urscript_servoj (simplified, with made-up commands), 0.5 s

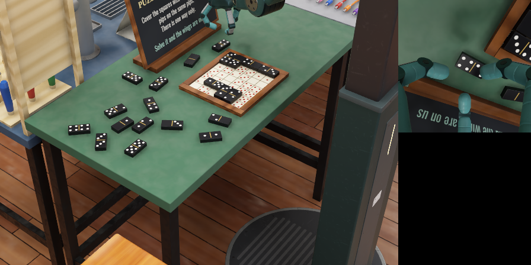R joints 17 28 64 -39 -85 -104, 500 -203 58, -5 0 -100, 5 100 0, 47, tips 0 -31 137, 27 16 136, -28 16 137. Torso joints 766. Base. Camera -582 1295 1168, 48 -60 -64, -79 -62 0
servoj([0.2969, 0.4907, 1.1110, -0.6894, -1.4750, -1.8109])
rq_move(175)
set_thumb([0.000, -0.031, 0.137])
set_index([0.027, 0.016, 0.136])
set_middle([-0.028, 0.016, 0.137])
set_torso([0.766])
set_base([0.000, 0.000, 0.0000])

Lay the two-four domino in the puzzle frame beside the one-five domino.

servoj([0.2901, 0.5001, 1.0007, -0.6986, -1.4023, -1.7411])
set_index([0.027, 0.016, 0.137])
set_middle([-0.027, 0.016, 0.137])
set_base([0.000, 0.000, 0.0002])
